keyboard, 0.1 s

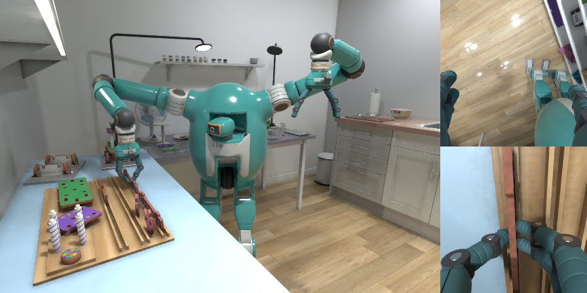R -349 369 941, 0 100 0, -85 0 -52, 5, tips 0 -12 146, 12 9 147, -12 9 147. L 341 115 923, 0 100 0, -100 0 3, 126, tips 0 75 145, 12 -74 147, -12 -74 147. Base. Camera 414, 0 25 97, 100 0 0

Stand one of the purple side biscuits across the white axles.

R> x5 thumb 0 1 -1 index 0 -1 -1 middle 0 -1 0
